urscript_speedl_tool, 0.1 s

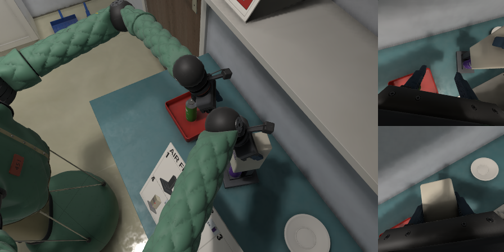R 196 720 329, 55 83 10, 18 0 -98, 59. L 97 742 480, 48 88 -2, -5 0 -100, 70. Camera 1761, 0 87 49, 100 0 0

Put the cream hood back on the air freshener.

speedl(in_tool([-0.095, -0.002, 0.140, 0.00, 0.00, 0.00]), a=5) # right
rq_move(142) # right
speedl(in_tool([-0.002, -0.003, -0.005, 0.00, 0.00, 0.00]), a=5) # left
rq_move(93) # left
